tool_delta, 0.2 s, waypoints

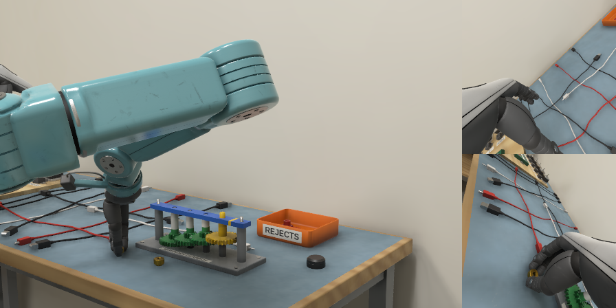R -206 359 1080, -1 100 1, -11 -1 99, 11, tips 15 32 125, 24 58 126, 7 59 126. L -449 169 1287, 0 100 0, -62 0 -78, 96, tips 15 12 123, 21 -106 124, 4 -106 125. Base. Camera 375, 0 17 98, 100 1 0

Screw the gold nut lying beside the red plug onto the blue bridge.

R500500500500500500489t501511496i498496498m499496498 L500499500 B500500500
